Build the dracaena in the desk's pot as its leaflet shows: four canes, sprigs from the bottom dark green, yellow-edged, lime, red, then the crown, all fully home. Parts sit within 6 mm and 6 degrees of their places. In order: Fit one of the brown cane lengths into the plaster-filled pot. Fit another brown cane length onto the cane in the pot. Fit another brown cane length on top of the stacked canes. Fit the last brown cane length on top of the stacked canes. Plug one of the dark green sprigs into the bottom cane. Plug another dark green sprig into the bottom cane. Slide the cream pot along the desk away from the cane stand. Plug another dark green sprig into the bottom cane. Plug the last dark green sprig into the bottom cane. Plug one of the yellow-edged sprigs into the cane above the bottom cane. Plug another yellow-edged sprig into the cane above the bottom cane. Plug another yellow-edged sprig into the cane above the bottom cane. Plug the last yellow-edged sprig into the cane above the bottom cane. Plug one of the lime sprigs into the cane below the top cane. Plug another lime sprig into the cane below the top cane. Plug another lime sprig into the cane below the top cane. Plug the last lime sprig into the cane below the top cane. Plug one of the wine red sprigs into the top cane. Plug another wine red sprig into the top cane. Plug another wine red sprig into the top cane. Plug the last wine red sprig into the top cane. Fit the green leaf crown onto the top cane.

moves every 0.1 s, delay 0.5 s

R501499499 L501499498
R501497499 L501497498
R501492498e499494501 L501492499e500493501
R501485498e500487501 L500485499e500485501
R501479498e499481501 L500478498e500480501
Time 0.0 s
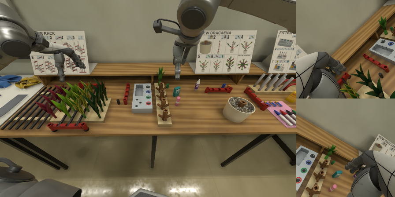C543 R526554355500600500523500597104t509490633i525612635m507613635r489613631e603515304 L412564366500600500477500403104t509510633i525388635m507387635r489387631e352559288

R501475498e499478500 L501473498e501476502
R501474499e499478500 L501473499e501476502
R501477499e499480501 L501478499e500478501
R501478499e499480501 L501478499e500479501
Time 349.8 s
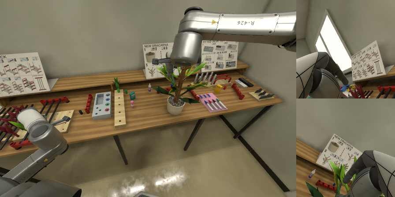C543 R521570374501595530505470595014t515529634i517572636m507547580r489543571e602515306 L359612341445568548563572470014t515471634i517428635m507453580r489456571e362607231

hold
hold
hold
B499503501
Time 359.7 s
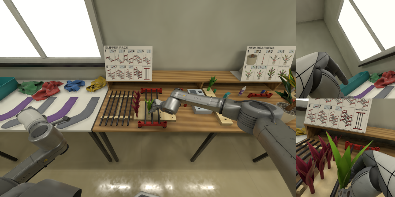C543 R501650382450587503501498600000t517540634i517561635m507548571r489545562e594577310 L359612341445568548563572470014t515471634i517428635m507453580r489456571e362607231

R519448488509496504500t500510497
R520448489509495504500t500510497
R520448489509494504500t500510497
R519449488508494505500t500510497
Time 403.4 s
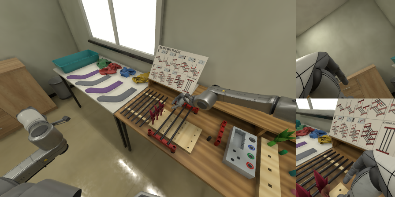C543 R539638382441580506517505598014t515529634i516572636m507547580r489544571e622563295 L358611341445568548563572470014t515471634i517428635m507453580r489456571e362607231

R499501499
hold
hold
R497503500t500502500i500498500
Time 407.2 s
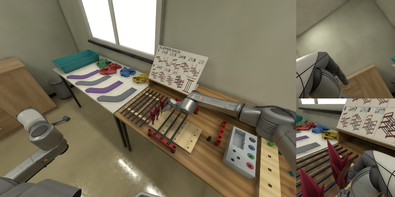C543 R525653388446584510516499599000t517539634i517561635m507548571r489545562e607578303 L359612341445568548563572470014t515471634i517428635m507453580r489456571e362607231

R508447513501505490500t501510497
R507447511502506490500t501511497
R507446509502506490500
R508446508502506490500t501511497
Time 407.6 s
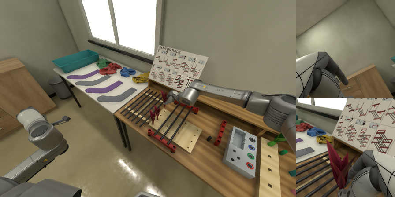C543 R530637393455589511519497598000t517540634i518561635m507549568r489546560e608567306 L359611341445568548563572470014t515471634i517428635m507453580r489456571e362607231

R508446507503506490500t501510497
R508447505503506490500
R508449504503507491500
R507453504503507492500
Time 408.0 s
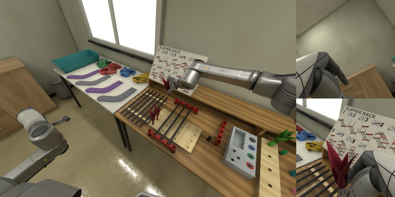C543 R533615399469594516526492596000t517540634i517561635m507549568r489546560e606551309 L359612341445568548563572470014t515471634i517428635m507453580r489456571e362607231

R506460503503506492500
R505469502502505494500t501510497
R503479502501504496500t501510497
R502486501501502497500t501510497
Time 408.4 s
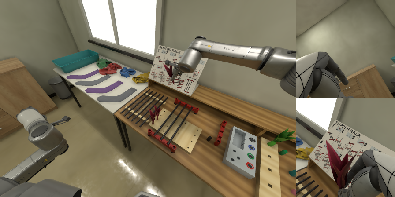C543 R537593402485596522533484593000t517540634i517561635m507549568r489546560e602535310 L359612341445568548563572470014t515471634i517428635m507453580r489456571e362607231

R502493500t501510497
Rt501510497
Rt501510497
Rt501510497
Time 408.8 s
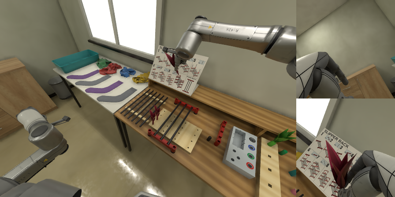C543 R540577404496596526539478589000t517540634i517561635m507549568r489546560e598524310 L359612341445568548563572470014t515471634i517428635m507453580r489456571e362607231

Rt501510497
R501499498500501500500t501510497 B500500496
Rt501510497 B500499487
Rt501510497 B500497477
Rt501510497 B501496469
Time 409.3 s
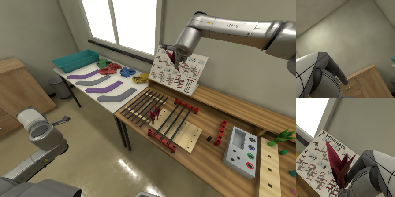C543 R540575405498596527540476589000t517540634i517561635m507549568r489546560e597522310 L359611341445568548563572470014t515471634i517428635m507453580r489456571e362607231

Rt501510497 B501495461
R501499499t501510497 B501494452
Rt501510497 B500493444
Rt501510497 B500492438
Rt501510497 B501491432
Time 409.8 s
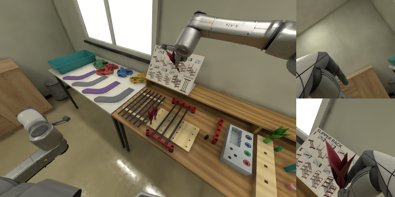C543 R541575405499596526541476588000t517540634i517561635m507549568r489546560e597522310 L359612341445568548563572470014t515471634i517428635m507453580r489456571e363607231

Rt501510497 B501490427
Rt501510497 B501490423
Rt501510497 B500490420
Rt501510497 B500490418
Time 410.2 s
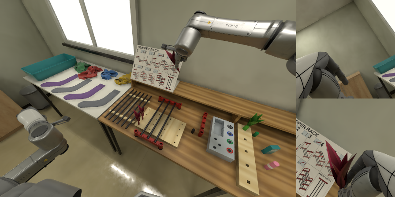C543 R541575405499596526541476588000t517540634i517561635m507549568r489546560e596522310 L359612341445568548563572470014t515471634i517428635m507453580r489456571e362607231

Rt501510497 B501489418
Rt501510497 B501489418
Rt501510497 B500490419
Rt501510497 B500490422
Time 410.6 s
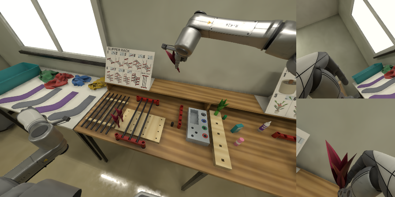C543 R541575405499596526541476588000t517540634i517561635m507549568r489546560e596522310 L359612341445568548563572470014t515471634i517428635m507453580r489456571e362607231

Rt501510497 B501490425
Rt501510497 B501491429
Rt501510497 B501492435
Rt501510497 B501493442
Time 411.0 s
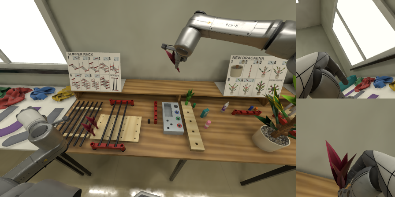C543 R540575405499596526541476588000t517540634i517561635m507549568r489546560e596522310 L359611341445568548563572470014t515471634i517428635m507453580r489456571e362607231

Rt501510497 B500493449
Rt501510497 B500494456
Rt501510497 B500495464
Rt501510497 B501497473
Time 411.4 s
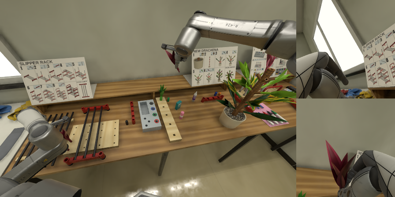C543 R540575405499596526541476588000t517540634i517561635m507549568r489546560e596522310 L358611341445568548563572470014t515471634i517428635m507453580r489456571e362607231

Rt501510497 B500498483
Rt501510497 B500499492
Rt501510497
Rt501510497
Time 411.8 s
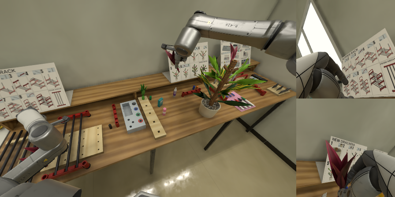C543 R540575405499596526541476588000t517540634i517561635m507549568r489546560e596522310 L358611341445568548563572470014t515471634i517428635m507453580r489456571e362607231

Rt500510497
Rt500510497
Rt500510497
Rt500510497
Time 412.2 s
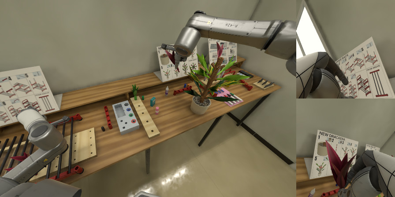C543 R540575405499596526541476588000t517540634i517561635m507549568r489546560e596522310 L358612341445568548563572470014t515471634i517428635m507453580r489456571e362607231

Rt500510497
Rt500511496
Rt500511496
Rt500510497
